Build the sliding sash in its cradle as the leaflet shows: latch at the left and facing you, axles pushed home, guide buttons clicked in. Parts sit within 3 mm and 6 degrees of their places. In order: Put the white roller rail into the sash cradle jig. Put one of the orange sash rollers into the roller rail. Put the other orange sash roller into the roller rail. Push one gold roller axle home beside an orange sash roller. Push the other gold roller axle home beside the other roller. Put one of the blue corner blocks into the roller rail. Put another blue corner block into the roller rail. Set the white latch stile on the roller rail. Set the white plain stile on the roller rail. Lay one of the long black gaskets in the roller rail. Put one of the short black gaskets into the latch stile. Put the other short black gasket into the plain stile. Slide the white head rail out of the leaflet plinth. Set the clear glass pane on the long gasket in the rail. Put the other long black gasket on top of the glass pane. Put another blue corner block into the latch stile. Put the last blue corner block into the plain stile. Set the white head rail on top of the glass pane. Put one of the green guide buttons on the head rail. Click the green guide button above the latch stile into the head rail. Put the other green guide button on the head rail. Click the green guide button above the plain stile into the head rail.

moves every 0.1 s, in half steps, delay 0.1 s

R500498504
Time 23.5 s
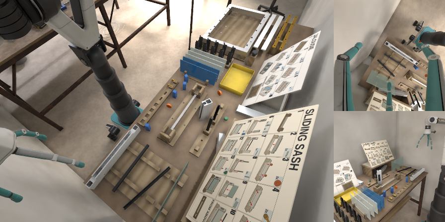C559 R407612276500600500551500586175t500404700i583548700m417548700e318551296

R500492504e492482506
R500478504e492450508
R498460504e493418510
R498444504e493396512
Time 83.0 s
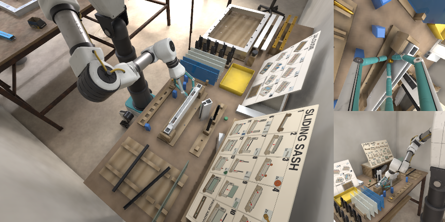C559 R517684385537590476574456448020t500485699i515508699m485508699e443587332

R476494509509498516500t500499500e499478488
R478496499m501500500
R479498489t500499501i499500500
R487500483t500499501
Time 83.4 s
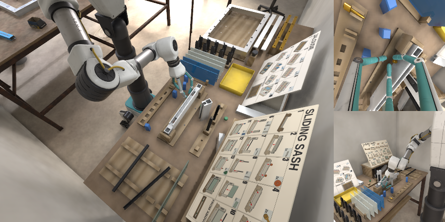C559 R513683386529594480577465447022t500484699i516509700m484508699e443585330

R499498486
R507498490
R510498493
R506498498
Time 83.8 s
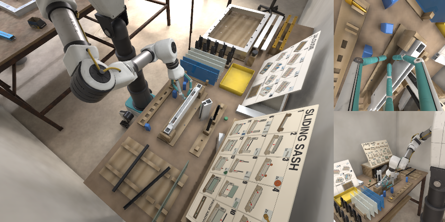C559 R512684383529594481578465447022t500483700i515509700m485508699e441584329

hold
R500498502
R494498506i500504500
R491492517
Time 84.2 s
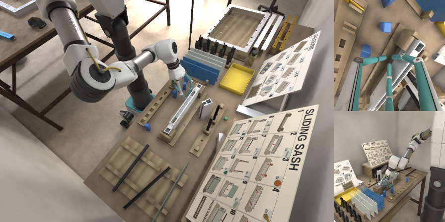C559 R513683382529594481578465447021t500483700i515506699m485508699e441584329

R494482532i500504500
R498478536i500501500
R502482528i500499500
hold
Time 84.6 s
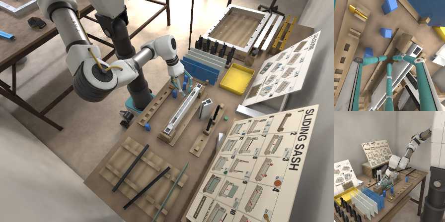C559 R512681387529594480577465447022t500483700i515510699m485508699e443585330

R498496504
hold
hold
hold
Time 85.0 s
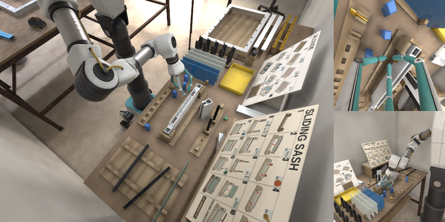C559 R512681387529594481577465447022t500483700i515509699m485508699e443585330

hold
R498498504
hold
hold
R500498504
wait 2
R498484504e504484494
R495472510e504484494
R482464533496500496500e508496502
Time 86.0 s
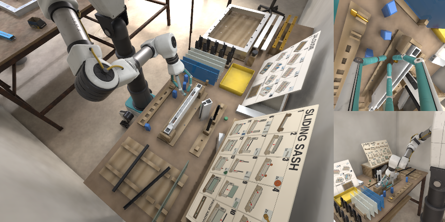C559 R512679388529594481577465447022t500483700i515509699m485508699e443583330

R465470558494502494500e513520517
R451482585491502490500e522542535
R443492599491502488500e527558551
R440502606491502486500e528570563
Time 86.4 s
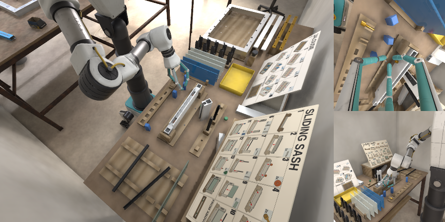C559 R506675397532592477576461448022t500483700i515509699m485508699e447589335

R438506606491504486500e528576573
R441514597491504488500e524574577
R449522587491504490500e516570575
R467532560e507550554
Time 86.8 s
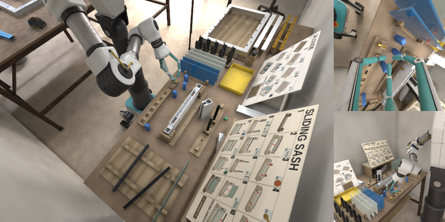C559 R496676414538588472572453449021t500483700i515509699m485508699e452602349

R482536533e498530530
R493526512498500498500
R496514504
hold
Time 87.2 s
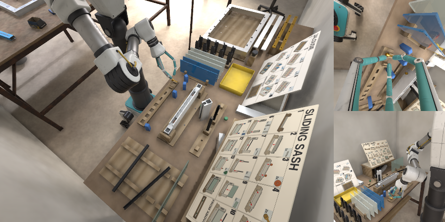C559 R493682420540587470570450449021t500483700i515509699m485508699e452606353

hold
hold
R500498502
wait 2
R500514504502498500500t500502500i499499500m501499500
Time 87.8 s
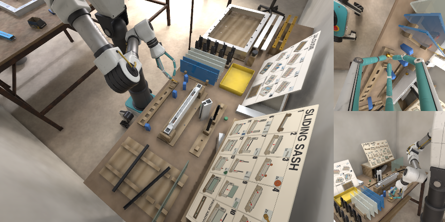C559 R493682420540586470570450449021t500483700i515509699m485508699e452606353

R500528504502496500500t500506498i494496498m507496498
R498534504502496500500t500502499i499499500m502499500
R498530504t500503499i498498499m503499499
R498526504t500498501i502501501m498502501e498502500
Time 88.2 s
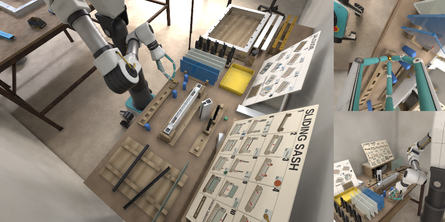C559 R493687420541587472571450450014t500487699i512507699m489506699e450607353

R500522502
R500520502i501501501m498501501
R500520502
hold
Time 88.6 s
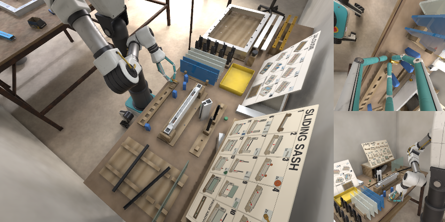C559 R493691420541587472571450450017t500486699i513508699m488507699e450608354

hold
hold
hold
hold
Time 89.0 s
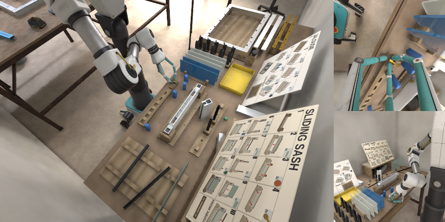C559 R493692420541587472571450450017t500485699i513508699m487507699e450608354

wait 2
R500484502t500496500i503502500m496502500
R500470502
R500458502e507486490
R500458504t500499500e509486489
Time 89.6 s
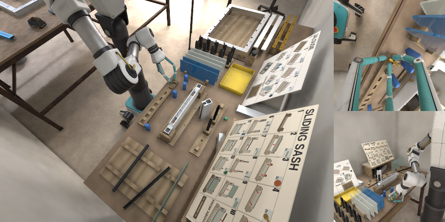C559 R493690420541587472571450450023t500482699i515509699m485509699e450608353

R500470504
hold
hold
hold
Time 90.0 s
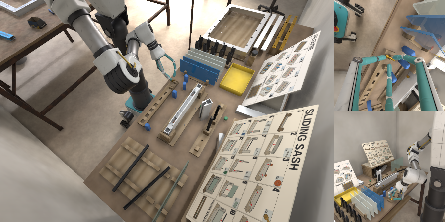C559 R493685420541587472571450450025t500481699i516509699m484509700e451606353

hold
R498512500498494496500t500502499i498499499m502499499
R496526498496490494500t500506499i493496498m507496498
R496538498496490494500t500501500i499499500m501499500e478514499
R498538500t500504499i495497499m505497499e466524502
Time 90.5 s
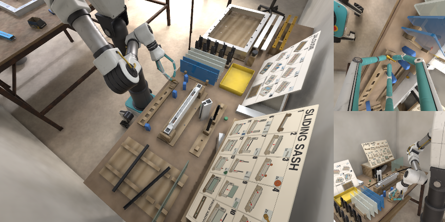C559 R493687420544586472572448453016t500485699i512507698m487507698e450607353

R500528502t500499501i502501501m498501501e468522502
hold
Rt500498501
Ri501501501
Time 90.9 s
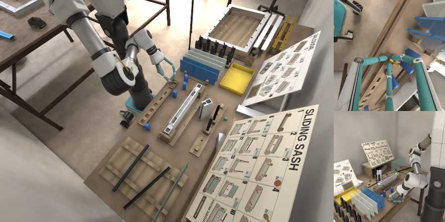C559 R493692420545585472572447455017t500485699i513507699m487507699e446610353

hold
Rt500503500i498499500m502499500
Rt500505500i495497500m504498500
Rt500505500
Rt500499500i496497500m504498500
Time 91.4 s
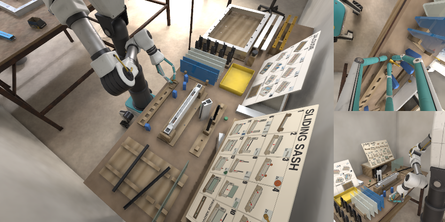C559 R493692420545585473572447455015t500486700i512507700m488507699e446610353

Rt500504499i496498498m503498499
Rt500507497i493496496m506497497
Ri493497497
Rm507498498
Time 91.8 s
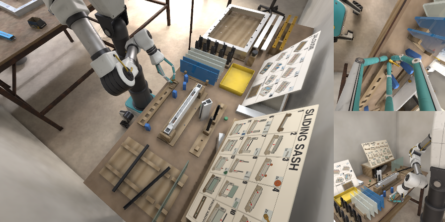C559 R493692420545585473572447455012t500487700i511505699m489505699e446610353

Ri493499498
Rt500504499m507499498
hold
Ri493499498
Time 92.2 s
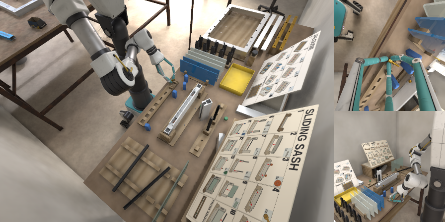C559 R493692420545585473572447455010t500489699i510505699m489505699e446610353

hold
Rm508499498
Ri492499498
Rt500503499
hold
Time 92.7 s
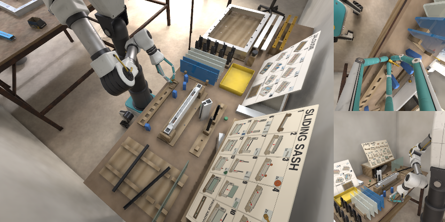C559 R493692420545585473572448455010t500489699i510505699m489505699e446610353

Ri492499498
hold
hold
hold
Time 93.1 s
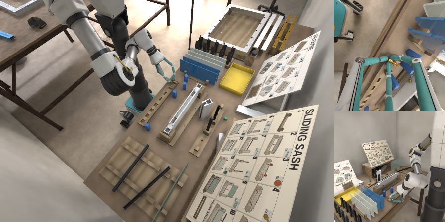C559 R493692420545585473572448455011t500489699i510505699m489505699e446610353

Rt500503500i492500498
hold
hold
hold
Rm508500497
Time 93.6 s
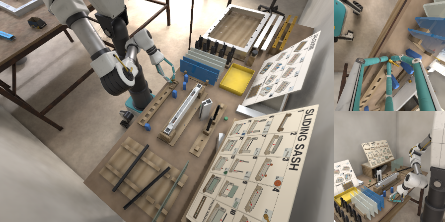C559 R493692420545585473572448455011t500489699i510506699m489505699e446610353

hold
Rt500502499
Rm508500498
hold
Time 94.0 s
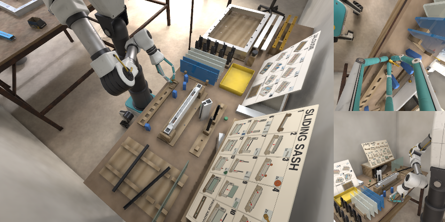C559 R493692420545585473572448455011t500489699i510506699m489505698e446610353

hold
Rm508499498
hold
hold
hold
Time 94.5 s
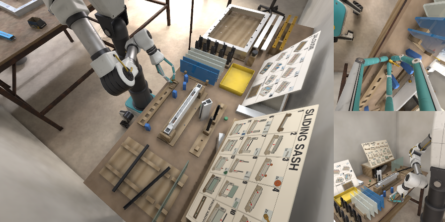C559 R493692420545585473572448455011t500488699i510506699m489506699e446610353

hold
hold
hold
hold
hold
hold
hold
hold
Ri492499497
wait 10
R494496504
R488492509
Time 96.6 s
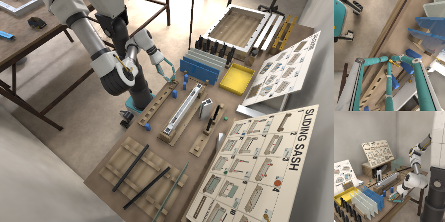C559 R493692420545585473572448455011t500488699i510506699m489506699e446610353

hold
Rt500503499i494497498m506497498
R496498504
hold
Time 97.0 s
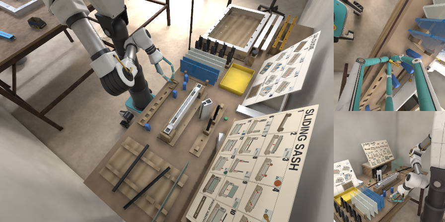C559 R492691421545585473572447455009t500491698i510506699m489505699e446611354

hold
R500474502
R500450500e507484488
R499420486502500504500e506468468
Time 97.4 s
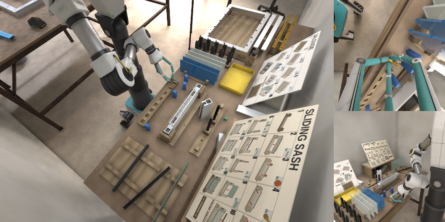C559 R491691421545585472572447455008t500492698i511505699m489504699e446611354

R500410466504500508500e499452446
R508424429509502516500e477428415
R512450399513502523500i493498498e454408392
R507474377516502527500e429396384
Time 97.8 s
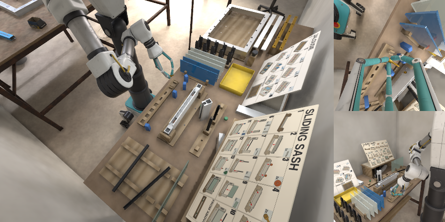C559 R492677415541588475574452453008t500492698i511505699m489504699e445604346

R493486372518502529500e412394389
R481492371518502529500e400396401
R477494371520502529500e399398417
R483496369520502529500m507499498e408400433
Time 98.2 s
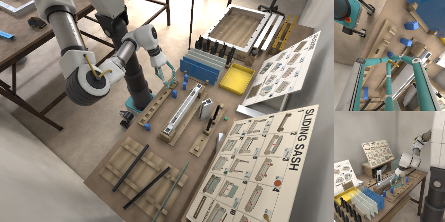C559 R490675394526595484580470449008t500492698i510504699m489504699e432586327

R489496366520502529500e421406448
R493494366520502529500e436414462
R495498366520502529500
R495506372518502529500
